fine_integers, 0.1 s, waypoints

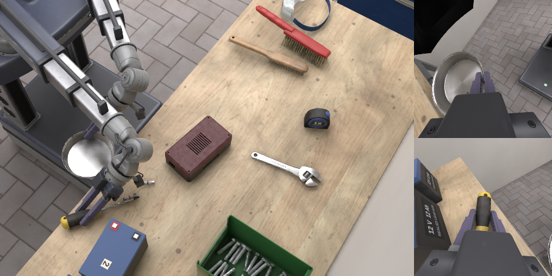R 592 -487 24, -22 -79 -58, -83 46 -32, 32. L 427 -279 -11, -33 -60 -72, -64 71 -30, 6. Camera 1093 -711 1329, -25 41 -88, 83 56 3
59232,-48725,2437,10268,-21148,9142,3248,42718,-27927,-1070,7573,-23847,6875,558

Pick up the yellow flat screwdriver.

57892,-47992,2412,12085,-20559,9872,46,42887,-27935,-1058,7584,-23900,6976,0
